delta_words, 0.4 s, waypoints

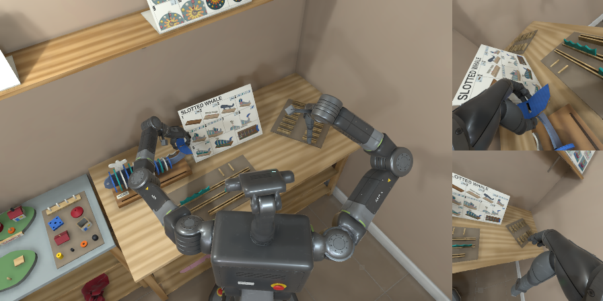R 257 843 755, 0 100 0, 9 0 100, 96, tips 15 -12 123, 21 106 124, 4 106 125, -13 107 122, -28 104 102. L -278 1204 982, 1 100 1, -89 1 -46, 40, tips 14 -20 124, 24 -75 125, 6 -74 125, -10 -43 56, -22 -42 51. Base. Camera 1360, -4 79 62, 100 4 0

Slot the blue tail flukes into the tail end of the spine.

R away 1t500500500 L right 1 down 5 near 1 tipnear 5 ccw 1 tipright 2 close 15t501489498i500505500m500507499r500501500l500500500 B500500500
